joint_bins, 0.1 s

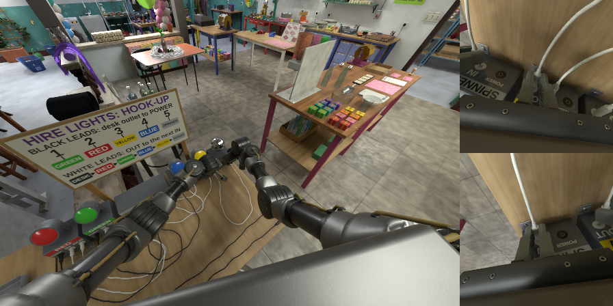R joints 35 -7 2 56 -17 -73 -5, 672 -132 49, 27 21 -94, -41 91 9, 10. L joints 39 -6 -46 56 -26 -66 98, 624 -27 49, 40 -7 -91, -40 88 -25, 10. Torso joints 935. Base. Camera 127 -16 769, 65 -14 -75, -21 -98 0

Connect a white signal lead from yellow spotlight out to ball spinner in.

129 128 128 127 128 128 128 0 128 128 128 128 128 128 128 1 128 128 128 128
